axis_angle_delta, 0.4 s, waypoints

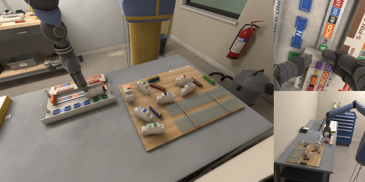R 727 -397 934, -2 1 -100, -84 -55 1, 27, tips 0 -25 175, 15 13 174, -15 34 178. Base. Camera 1186 -134 1337, -70 1 -71, 5 100 -3

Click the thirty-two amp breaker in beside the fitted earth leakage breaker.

position: 0.0 -0.2 0.0; rotation: -0.14 -0.99 -0.09 0.4; gripper: 2.9; thumb: 0.0 -0.2 0.0; index: 0.0 0.3 0.0; middle: 0.0 0.2 0.0
base: 0.0 0.0 0.0
